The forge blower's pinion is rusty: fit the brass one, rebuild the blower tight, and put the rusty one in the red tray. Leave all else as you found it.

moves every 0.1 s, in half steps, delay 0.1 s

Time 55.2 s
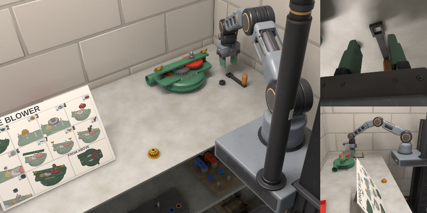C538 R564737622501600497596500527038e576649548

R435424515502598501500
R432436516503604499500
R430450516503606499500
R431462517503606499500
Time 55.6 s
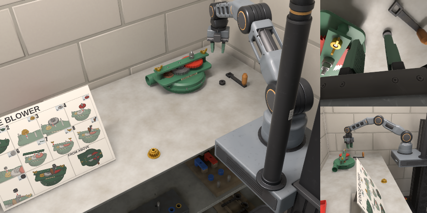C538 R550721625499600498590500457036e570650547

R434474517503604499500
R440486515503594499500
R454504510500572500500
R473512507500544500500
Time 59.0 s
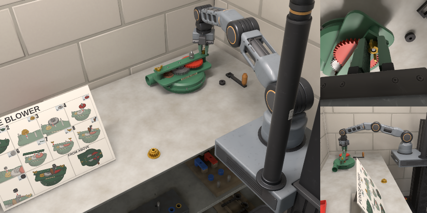C538 R538728630499600500600501494017e565663551

R499498497498392499500
R499498497498392499500
R499498497498394499500
R499498497500394500500
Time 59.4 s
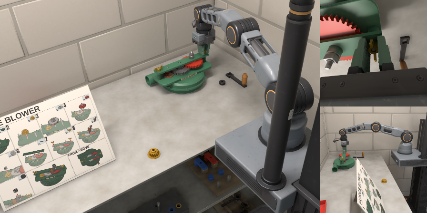C538 R538728630500600500575501566017e565663551

R499498497500392500500
R499498497500392500500
R499498497500394500500
R499498497500392500500
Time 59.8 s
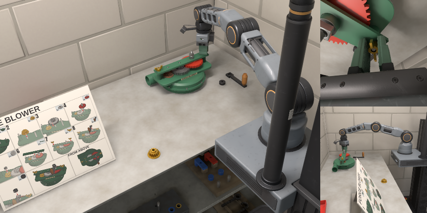C538 R538728630500600500506500600017e565663551

R499498497500392500500
R499498497501394498500
R499498497501394498500
R499498497498394499500
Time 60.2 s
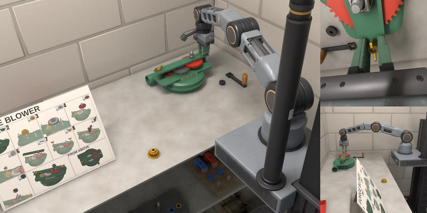C538 R538728630500600500434500575017e565663551

R499498497498392499500
R499498497498392499500
R499498497498400499533
R499498497498436499500
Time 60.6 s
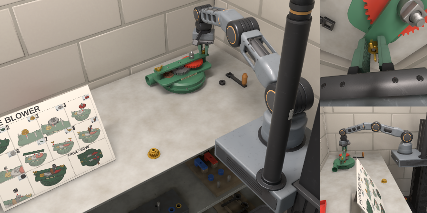C538 R538728630500600500400500507017e565663551

hold
R499498497500496500500
R500498500
hold
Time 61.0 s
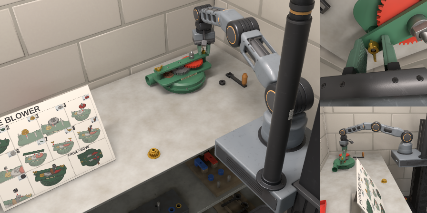C538 R538728630500600500401500488037e565662551

hold
hold
hold
hold
R500502500500544500500
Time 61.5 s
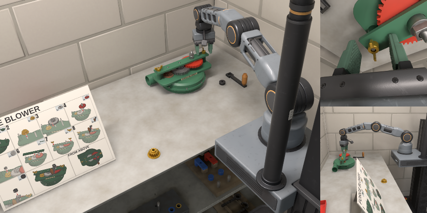C538 R538728630500600500401500488050e565662551

R500502500500588500500
R500500500500606500500
R500500500500606500500
R500500500500606500500
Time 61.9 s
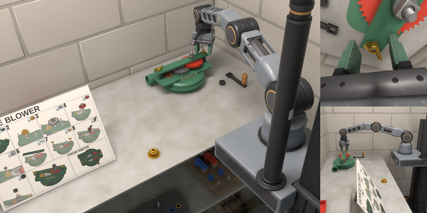C538 R538728630500600500417500556050e564663551

R500500500500606500500
R500500500500606500500
R500500500500608500500
R500500500500608500500
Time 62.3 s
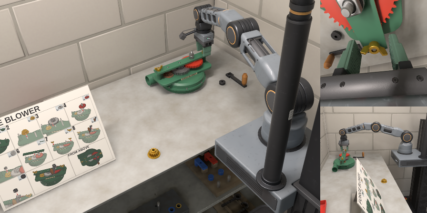C538 R538728630500600499481501598050e565663551

R500500500500608500500
R500500500500606500500
R500500500500606500500
R500500500500606500500
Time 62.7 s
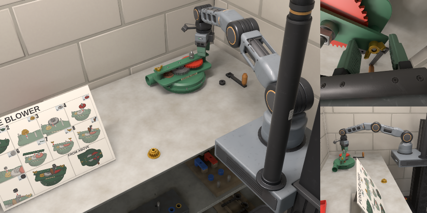C538 R538728630500600499557501582050e565663551

R500500500500606500500
R500500500500608500500
R500500500500608500500
R500500500500606500500
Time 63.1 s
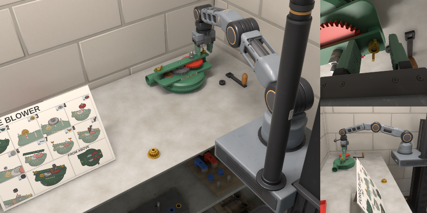C538 R538728630499600499598501517050e565663551

R500500500501606498500
R500500500501606498500
R500500500502606501500
R500500500502606501500
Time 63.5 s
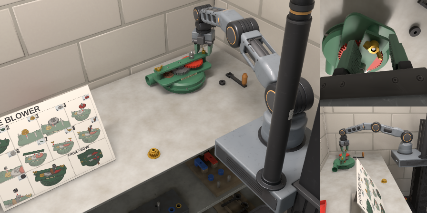C538 R538728630500600500582500443050e565663551

R500498500500608500500
R500498500500608500500
R500500500502608501500
R500500500502606501500
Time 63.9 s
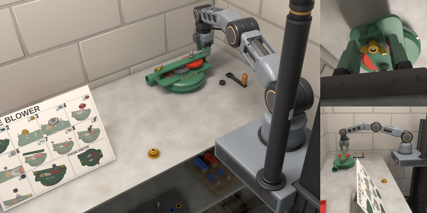C538 R538728630500600500516500401050e565662551

R500500500500606500500
R500500500500606500500
R500500500500600500500
R500498500500564500500
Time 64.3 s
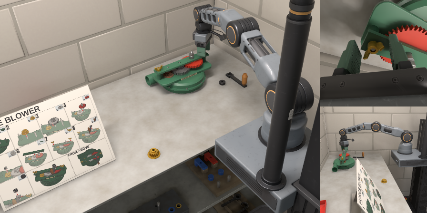C538 R538728630500600500443500418050e564663551

R500500500
hold
R500500500500500500460
R500500500500500500460
R500500500500500500460
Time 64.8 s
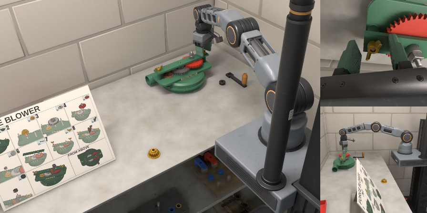C538 R538728630500600500435500424050e564663551

hold
R500500500500500500460
R500500500500500500467
hold
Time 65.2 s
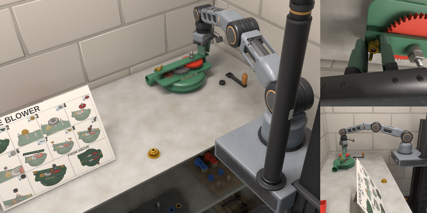C538 R538728630500600500435500424017e564663551

hold
R501500498500492500500
R501498498500454500500
R499498497500416500500
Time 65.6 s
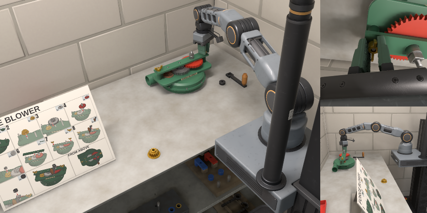C538 R538728630500600500445500416016e565663551

R499498497500396500500
R498498499500392500500
R499498497500392500500
R499498497500392500500
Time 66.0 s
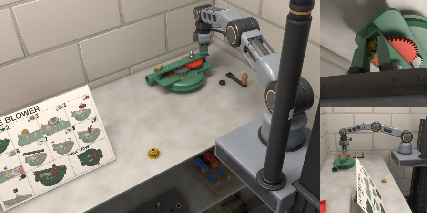C538 R538728630500600501519501402016e565662551

R499498497498392499500
R499498497498390499500
R499498497498392499500
R499498497498392499500
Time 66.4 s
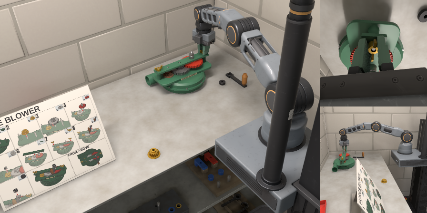C538 R538728630499600500583501444016e565662551

R499498497498390499500
R499498497498392499500
R499498497498392499500
R499498497498392499500
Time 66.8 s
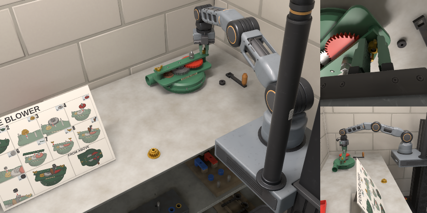C538 R538728630499600500598501520016e565663551

R499498497498392499500
R499498497499392497500
R499498497499392497500
R499498497499390497500
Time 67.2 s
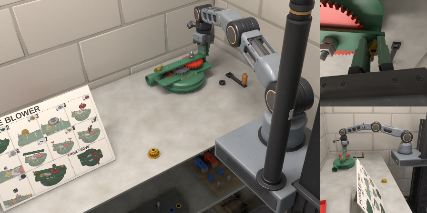C538 R538728630500600500555500584016e565663551

R499498497498390499500
R499498497498392499500
R499498497499392497500
R499498497499390497500
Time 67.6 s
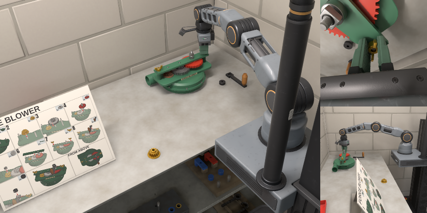C538 R538728630500600500479500598016e565663551

R499498497498390499500
R499498497500392500500
R499498497500392500500
R499498497498392499500
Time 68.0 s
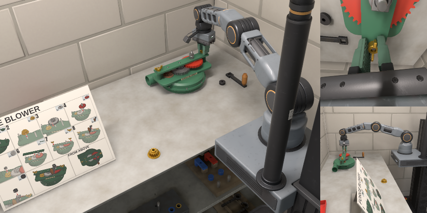C538 R538728630500600500415500553016e565663551

R499498497498392499500
R499498497501398498534
R499498497501434498500
hold
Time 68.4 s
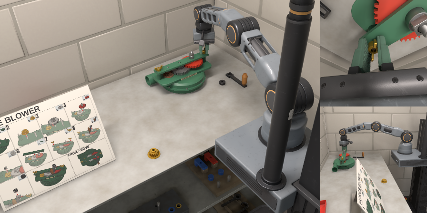C538 R538728630500600501400500490016e565662551

R499498497498496499500
hold
hold
hold
